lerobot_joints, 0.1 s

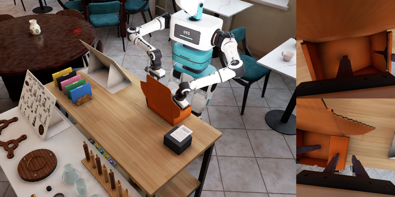R joints 87 13 -90 88 88 -88 83, 457 -7 908, 0 2 -100, -15 -99 -2, 52. L joints 89 41 -112 89 108 -56 30, 483 153 817, -5 -33 -94, -15 -93 34, 0. Torso joints 363. Base. Camera 1512 819 1943, -59 -49 -64, -65 76 1
{"right_j1.pos": 87.4, "right_j2.pos": 13.5, "right_j3.pos": -90.5, "right_j4.pos": 87.5, "right_j5.pos": 87.7, "right_j6.pos": -87.8, "right_j7.pos": 82.6, "right_grip.pos": 40, "left_j1.pos": 88.8, "left_j2.pos": 41.0, "left_j3.pos": -111.8, "left_j4.pos": 88.7, "left_j5.pos": 107.7, "left_j6.pos": -55.9, "left_j7.pos": 30.4, "left_grip.pos": 0, "t1.pos": 363.0, "forward.pos": 0.0, "left.pos": 0.0, "turn_left.pos": 0.0}

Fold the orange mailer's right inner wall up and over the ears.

{"right_j1.pos": 86.0, "right_j2.pos": 8.2, "right_j3.pos": -91.4, "right_j4.pos": 82.1, "right_j5.pos": 86.1, "right_j6.pos": -87.2, "right_j7.pos": 82.6, "right_grip.pos": 41, "left_j1.pos": 88.2, "left_j2.pos": 40.7, "left_j3.pos": -112.0, "left_j4.pos": 88.3, "left_j5.pos": 107.6, "left_j6.pos": -55.5, "left_j7.pos": 30.2, "left_grip.pos": 0, "t1.pos": 362.6, "forward.pos": 0.0, "left.pos": 0.0, "turn_left.pos": 0.0}
